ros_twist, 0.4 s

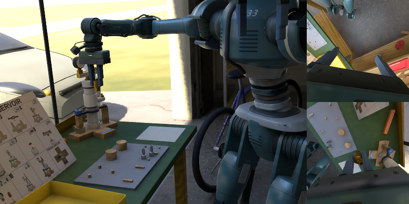R 443 -413 270, 1 1 -100, 55 -84 0, 24. L 300 292 481, 0 0 -100, 0 100 0, 110. Base. Camera 932 961 579, -45 -85 -26, -88 48 -6

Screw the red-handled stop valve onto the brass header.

right_twist: {linear: {x: -0.066, y: -0.192, z: 0.073}, angular: {x: -0.01, y: -0.01, z: 1.48}}
right_gripper: {position: 0.000}
left_twist: {linear: {x: 0.000, y: 0.000, z: 0.000}, angular: {x: 0.00, y: 0.00, z: 0.00}}
left_gripper: {position: 0.110}
cmd_vel: {linear: {x: 0.000, y: 0.000}, angular: {z: 0.000}}
